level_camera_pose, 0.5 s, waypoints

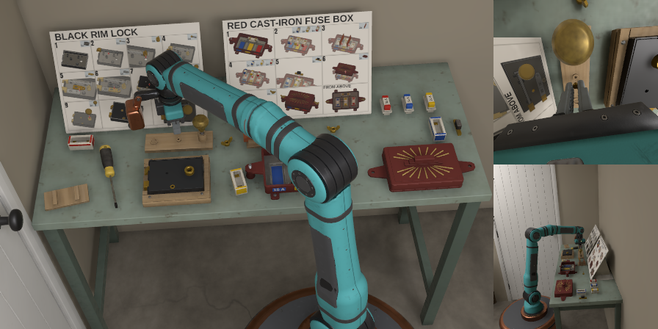R -256 1453 1288, 0 100 0, 22 0 -98, 9. Camera 1521, -3 78 62, 100 4 0
R436863572500600500522500402009

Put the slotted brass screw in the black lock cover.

R434856560500600500523499403000
